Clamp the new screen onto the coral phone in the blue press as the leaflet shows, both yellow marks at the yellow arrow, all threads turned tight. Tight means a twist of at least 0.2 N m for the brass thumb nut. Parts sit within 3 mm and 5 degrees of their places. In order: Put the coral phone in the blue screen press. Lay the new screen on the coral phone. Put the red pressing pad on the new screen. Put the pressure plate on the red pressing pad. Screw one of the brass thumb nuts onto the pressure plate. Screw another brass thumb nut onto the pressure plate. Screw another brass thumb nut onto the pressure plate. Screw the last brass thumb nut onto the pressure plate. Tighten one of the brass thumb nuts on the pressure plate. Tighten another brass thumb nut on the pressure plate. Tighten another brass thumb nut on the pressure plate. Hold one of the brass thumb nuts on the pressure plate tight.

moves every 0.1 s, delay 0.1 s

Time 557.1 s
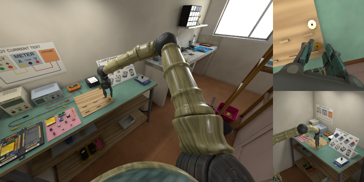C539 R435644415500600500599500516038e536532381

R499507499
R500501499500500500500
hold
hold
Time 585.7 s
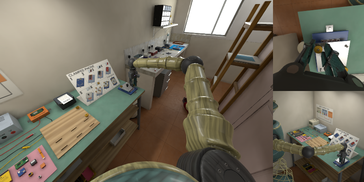C539 R491643457500600500417500445031e581560383

hold
hold
hold
R499499499500501500500
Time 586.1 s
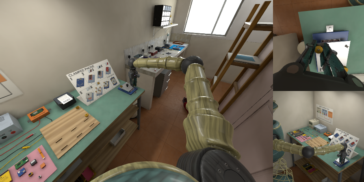C539 R491643457500600500417500445023e581560383

R499499499500511500500
R499499499500525500500
R499499499500537500500
R499499499500546500500
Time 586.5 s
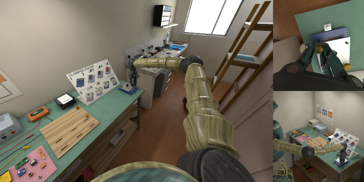C539 R491643457500600500405500468022e581559382

R499499499500549500500
R499499499500550500500
R499500499500550499500
R499500499500551499500
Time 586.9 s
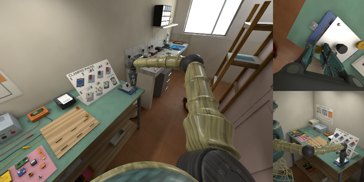C539 R491643457500600499409500542022e580556382

R499500499500551500500
R499500499500551500500
R499500499500551500500
R498500499500550500500
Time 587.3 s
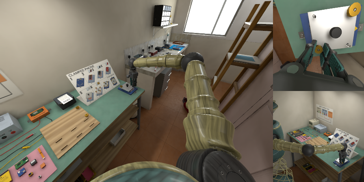C539 R491643457499600499465500594022e579553382

R498500499500550500500
R498500499500551500500
R498500500500551499500e497497500
R498500500500550499500
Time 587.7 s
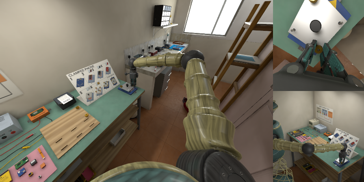C539 R491643457499600500541501591022e578551382

R498500500501550500500
R498500500501551500500
R498500500501551500500
R498500500501550500500
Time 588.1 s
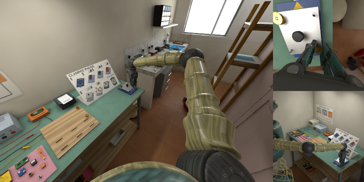C539 R491643457500600500596501527022e577548382

R499500500501551500500
R499500500501550500500
R499500500501551499500
R499500500500551499500
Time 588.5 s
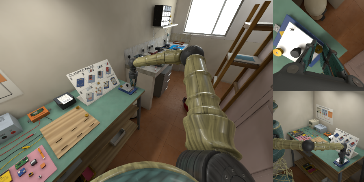C539 R491643457500600501587501451022e574544381

R499500500500551500500
R499500500500551500500
R499500500500551499500
R499500500500551499500
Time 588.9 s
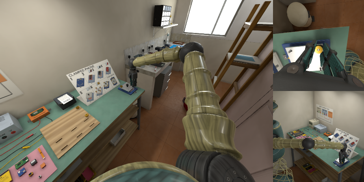C539 R491643457500600500537500407022e571539381

R499500500500552499500
R499500500500547499500
R500500500500539500500
R500500500501525500500
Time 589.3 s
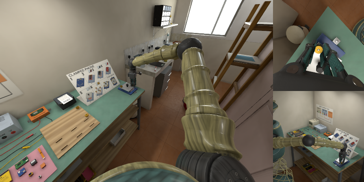C539 R491643457500600500465500406022e567535380

R500500499500510500500
hold
hold
R499500499500500500511
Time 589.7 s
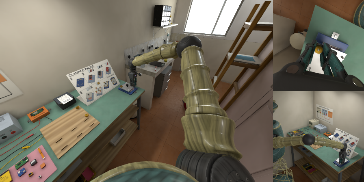C539 R491643457500600500451500413022e566534380

hold
hold
R500499500
R500497500
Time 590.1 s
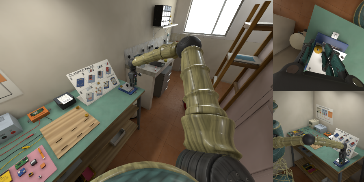C539 R491643457500600500451500413034e566534380

R500489500
R498481498500499499500
R492477492500496499500
R484478484500492500504
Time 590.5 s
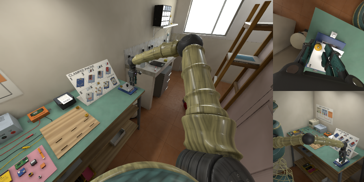C539 R490637456501600500453500412034e567531378

R475482474500483500500
R467488465500474500500
R462493462500468500500
R462497461500465500500
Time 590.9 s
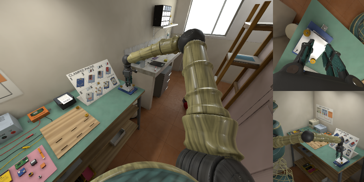C539 R474631440501600501494501400038e565526377

R462500461499464500500
R462501461499464500500
R461501461499465500500
R462500461500465501500
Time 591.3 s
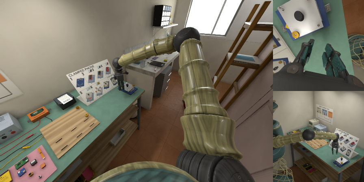C539 R457631423501600501548500412038e558525377

R462500461500465501500
R462501461499464500500e480506504
R462502461499465500500
R462502461499465500500
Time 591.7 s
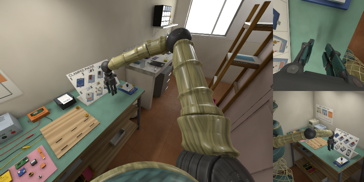C539 R442632408500600501583500445038e548526378

R462501462500465501500
R462501461500465501500
R462501461499464500500
R462502461499464500500
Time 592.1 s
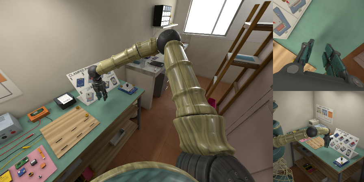C539 R423632388500600501600500503038e535528379

R462504462500465501500
R463506461500466501500
R465509464499469500500
R469514469499473500500
